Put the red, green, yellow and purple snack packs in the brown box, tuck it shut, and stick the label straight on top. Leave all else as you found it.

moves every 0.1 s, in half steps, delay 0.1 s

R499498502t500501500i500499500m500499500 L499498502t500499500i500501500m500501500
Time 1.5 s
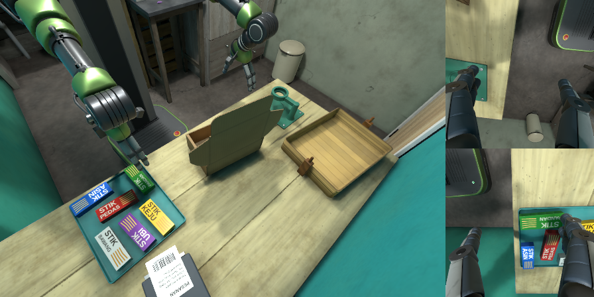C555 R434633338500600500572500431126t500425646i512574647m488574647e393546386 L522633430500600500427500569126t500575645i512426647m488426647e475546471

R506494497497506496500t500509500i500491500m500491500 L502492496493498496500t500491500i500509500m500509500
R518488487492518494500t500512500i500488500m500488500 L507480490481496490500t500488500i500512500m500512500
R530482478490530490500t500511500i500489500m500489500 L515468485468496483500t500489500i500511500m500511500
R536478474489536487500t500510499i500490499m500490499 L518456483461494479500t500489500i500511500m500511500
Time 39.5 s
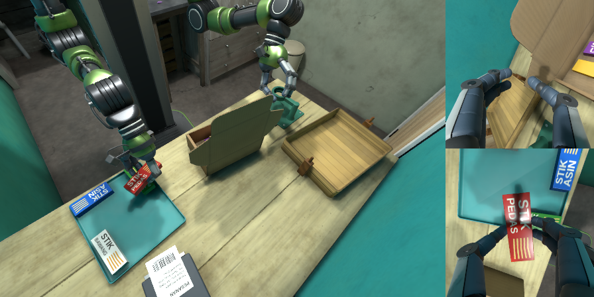C555 R451635320488597478412500548036t500473645i512526647m488526646e387592406 L548602369519549415435571527026t500522646i512479646m488479646e487590465

R591476580500450496500
R592478579501450498500
R594480579501450498500
R596484579499450497500
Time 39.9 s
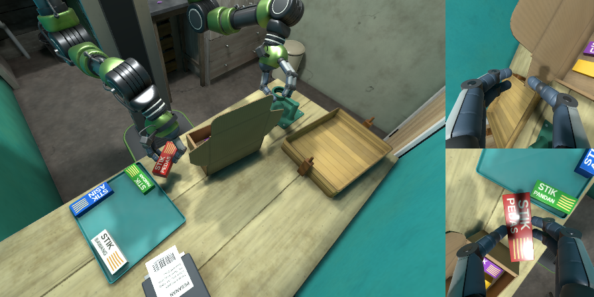C555 R466631333496597476402501522036t500473645i512526647m488526646e389592408 L548601369519549415435571527026t500522646i512479646m488479646e487590465

R598490580499452497500
R601492579498452499500
R604496576500452500500
R605498574499450502500
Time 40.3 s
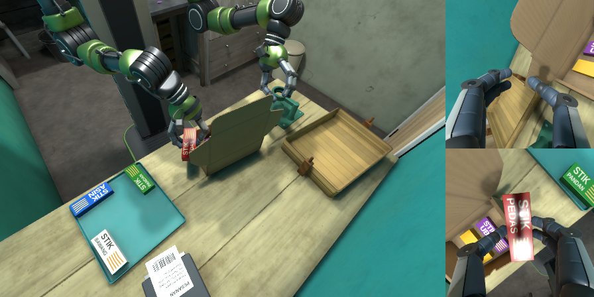C555 R482629346503597475400501494036t500473645i512526647m488526646e393591408 L548602369519549415435571527026t500522646i512479646m488479646e487590465

R609500572499450502500
R609500567499450502500
R603502562499454502500
R593500552499460502500
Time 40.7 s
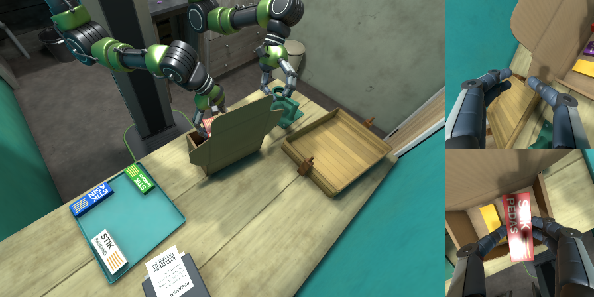C555 R500630358508597475406500466036t500473645i512526647m488526646e403588405 L548602369519549415435571527026t500522646i512479646m488479646e487590465

R568500539500472500500
R544498524500482500500
R521498511
hold
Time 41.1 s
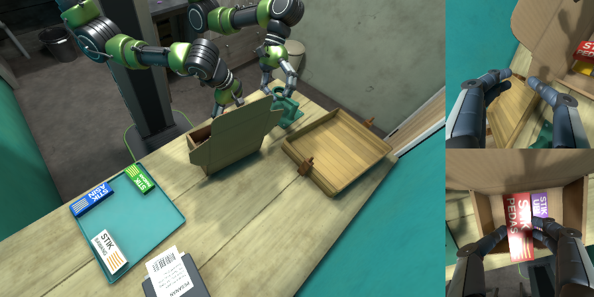C555 R514630365512597477414498449036t500473645i512526647m488526646e413585404 L548602369519549415435571527026t500522646i512479646m488479646e487590465

R501498503501498498500
hold
R497498501
hold
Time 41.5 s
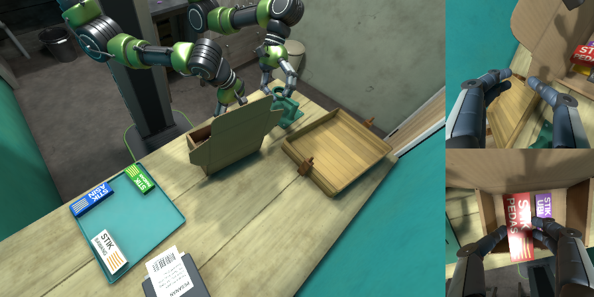C555 R515630365513597477415499448036t500473645i512526647m488526646e414584403 L548602369519549415435571527026t500522646i512479646m488479646e487590465

R499506497
R505520491
R507538488
R506556489
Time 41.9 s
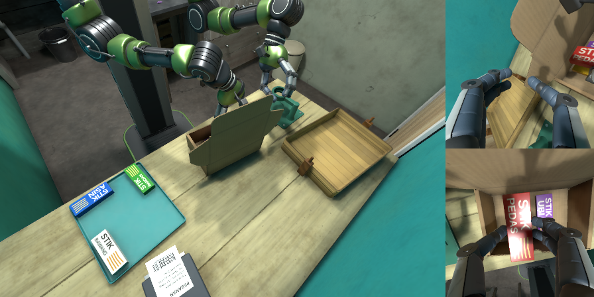C555 R516632365513597477415499448036t500473645i512526647m488526646e414584403 L548602369519549415435571527026t500522646i512479646m488479646e487590465

R501564494
R498564499
R496554500
R495540502
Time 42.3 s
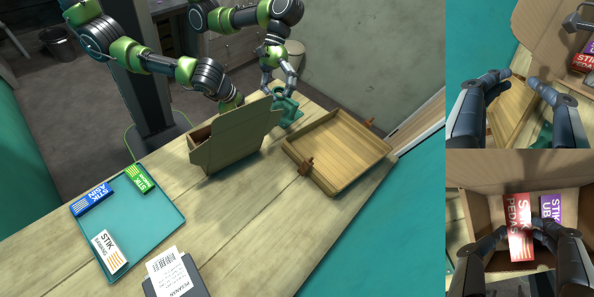C555 R516641364513597477415499448036t500473645i512526647m488526646e415583402 L548602369519549415435571527026t500522646i512479646m488479646e487590465

R497526501
R497514501
hold
hold
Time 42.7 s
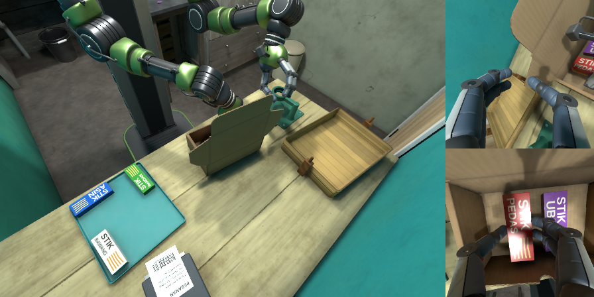C555 R516647364513597477415499448036t500473645i512526647m488526646e415583402 L548602369519549415435571527026t500522646i512479646m488479646e487590465

hold
R497496501t500507499i500493499m500494499
Rt500502500i500498500m500498500
R497494501t500499500i500501500m500501500
R497490501t500498500i500502500m500502500
R497470501t500497500i500503500m500503500
R496446500i500503500m500503500
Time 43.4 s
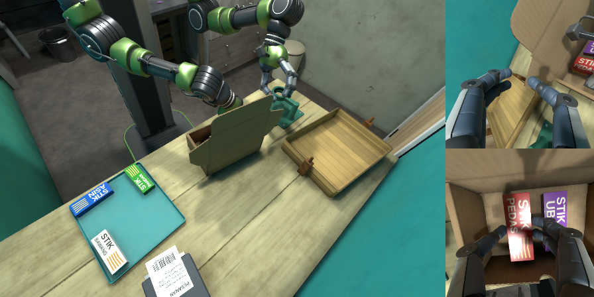C555 R516646364513597477415499448040t500471645i512527647m488528647e415583402 L548602369519549415435571527026t500522646i512479646m488479646e487590465

R484424496500498500500i500504500m500503500
R465416488
R430432474499494502500t500499500
R398456457499492502500i500500499
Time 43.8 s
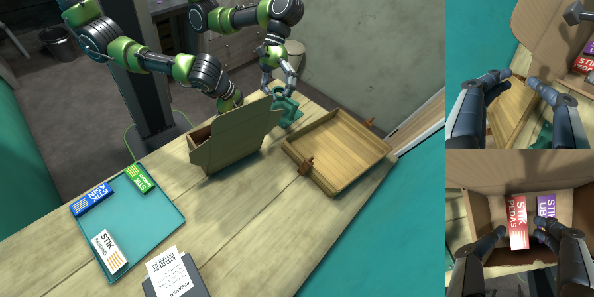C555 R514636363513597477415499447045t500469645i512531647m488531647e413584403 L548602369519549415435571527026t500522646i512479646m488479646e487590465

R374474447498490504500
R367480438501490503500
R368492434504490502500
R370506429506490501500
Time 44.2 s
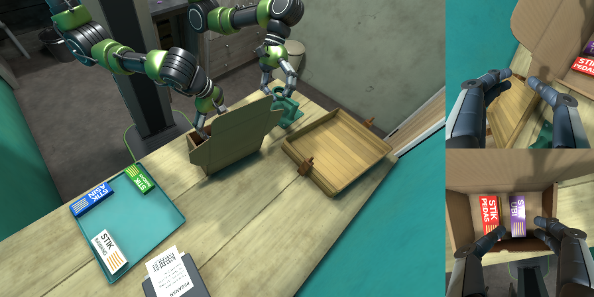C555 R497630355513597477418498443046t500468645i512531646m488531647e402588403 L548602369519549415435571527026t500522646i512479646m488479646e487590465

R372520429507488499500
R371526431505486498500
R368526437505486496500
R367520436503486495500
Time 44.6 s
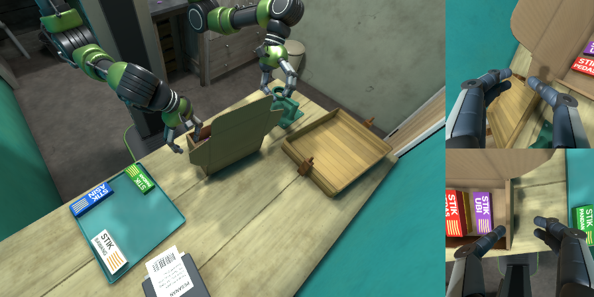C555 R476632343515597482422501437046t500468645i512531646m488531647e393591403 L548602369519549415435571527026t500522646i512479646m488479646e487590465

R366516437504486493500
R367510436502486492500
R377508441501488494500
R393506450501490494500
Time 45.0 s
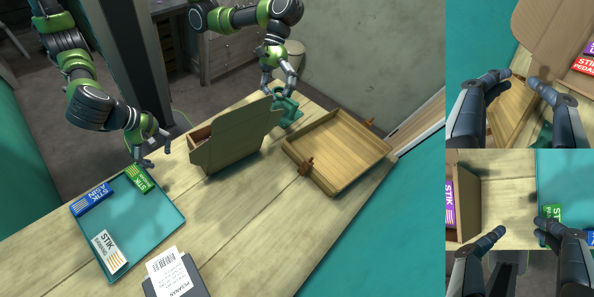C555 R457635333520597485427505432046t500468645i512531646m488531647e386591402 L548601369519549415435571527026t500522646i512479646m488479646e487590465

R421504465
R449502477
hold
hold
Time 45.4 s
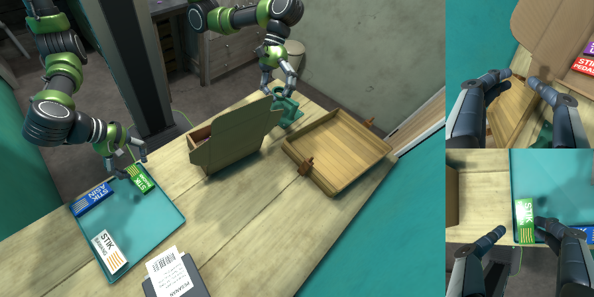C555 R440636325524596487431508428046t500468645i512531646m488531647e383591400 L548601369519549415435571527026t500522646i512479646m488479646e487590465

hold
hold
R497522501t500497500i500502500m500502500
R497546501500498500500
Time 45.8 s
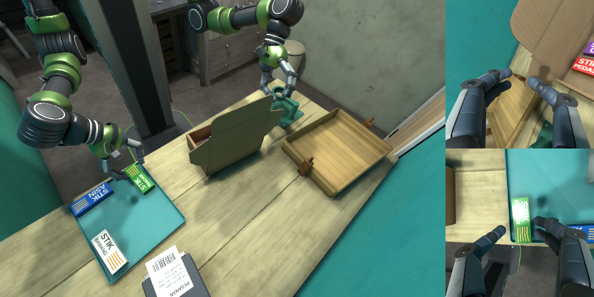C555 R439636324524596487431508428046t500468645i512531646m488531647e383591400 L548601369519549415435571527026t500522646i512479646m488479646e487590465

R496564500t500498500m500502500
R497566501
R497558501
R499546502
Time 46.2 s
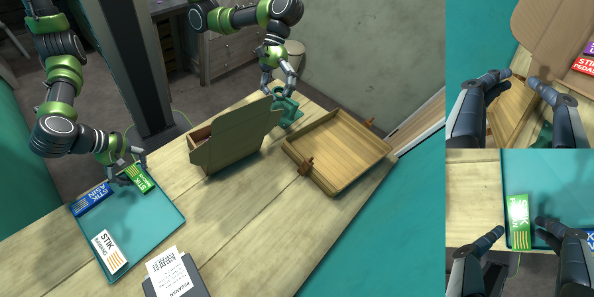C555 R438646324524596488431508428050t500466645i512533646m488533647e383591399 L548601369519549415435571527026t500522646i512479646m488479646e487590465

R499530502
hold
hold
hold
